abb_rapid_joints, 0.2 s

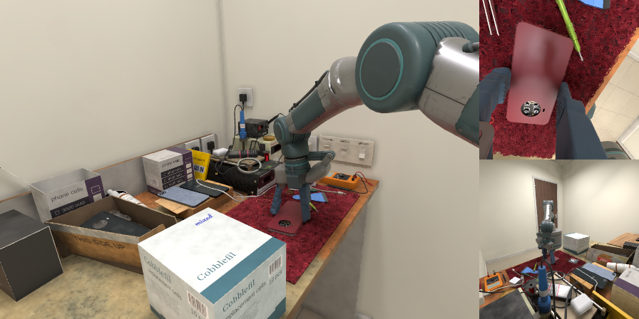R joints -8 64 56 -7 67 -132, 733 67 31, -9 -13 -99, -59 -79 15, 77. Torso joints 118. Camera 78 315 442, 94 -11 -33, -13 -99 -5
MoveAbsJ [-7.7,63.7,55.5,-7.0,66.7,-132.3], vmax, fine, tool0;
g_MoveTo 76.6;
Set_torso [117.7];

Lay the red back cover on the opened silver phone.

MoveAbsJ [-7.7,64.1,55.3,-7.0,66.5,-132.3], vmax, fine, tool0;
g_MoveTo 74.7;
